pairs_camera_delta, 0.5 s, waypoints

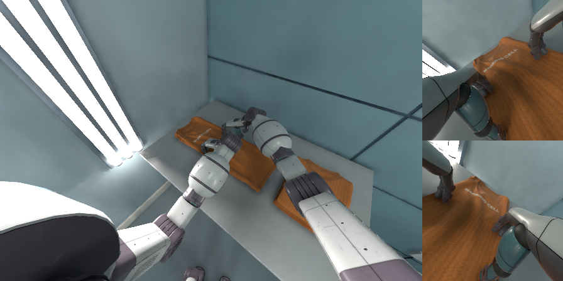R 135 -30 983, -1 65 76, -78 -47 40, 94, tips 21 1 153, 30 115 155, 5 115 155. L 13 86 884, 0 66 75, 75 50 -43, 94, tips 21 0 153, 30 -115 155, 5 -115 154. Base. Head 17 49. Camera 747, 0 -66 -75

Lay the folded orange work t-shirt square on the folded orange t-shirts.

R: position x=+0 y=+6 z=+6 grip=+1 thumb thumb_x=+0 thumb_y=+0 thumb_z=+0 index index_x=+0 index_y=+0 index_z=+0 middle middle_x=+0 middle_y=+0 middle_z=+0 | L: position x=+0 y=+5 z=+6 rotation rx=+0.1 ry=+0.4 rz=+0.4 grip=+1 thumb thumb_x=+0 thumb_y=+0 thumb_z=+0 index index_x=+0 index_y=+0 index_z=+0 middle middle_x=+0 middle_y=+0 middle_z=+0 | base forward=+0 left=+0 turn_left=+0.0 | head pan=-0.1 tilt=+0.0
